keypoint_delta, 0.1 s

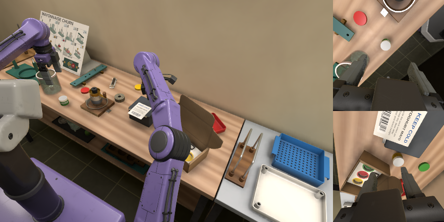R -2 573 640, 22 97 0, -1 1 100, 55. L -485 539 770, 0 100 0, 4 0 -100, 94. Base. Camera 721, 4 69 73, 100 -6 0

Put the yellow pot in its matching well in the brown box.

R522546526509498503505497503 L500500500500500500500500500
